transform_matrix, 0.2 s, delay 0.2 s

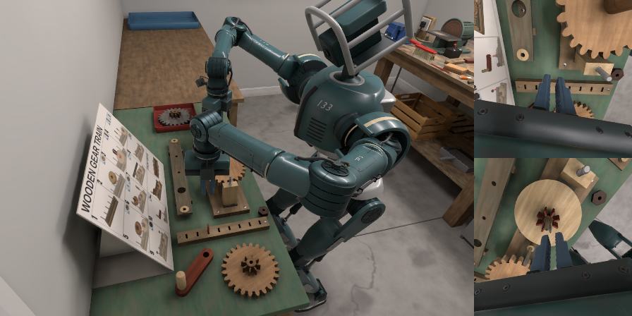R 395 -125 136, 0 -1 -100, -72 -70 1, 10. L 478 148 115, 1 -1 -100, -98 19 -1, 10. Base. Camera 569 712 694, -22 -74 -63, -97 25 4
right matrix: 0.698 -0.716 -0.002 0.395 -0.716 -0.698 -0.010 -0.125 0.006 0.009 -1.000 0.136; gripper: 0.010
left matrix: -0.189 -0.982 0.005 0.478 -0.982 0.189 -0.008 0.148 0.007 -0.007 -1.000 0.115; gripper: 0.010
base: 0.000 0.000 0.000

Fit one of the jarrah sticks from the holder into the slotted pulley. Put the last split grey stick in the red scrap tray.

right matrix: 0.698 -0.716 -0.002 0.390 -0.716 -0.698 -0.004 -0.109 0.002 0.004 -1.000 0.116
left matrix: -0.008 -1.000 0.005 0.491 -1.000 0.008 -0.004 0.226 0.004 -0.005 -1.000 0.085
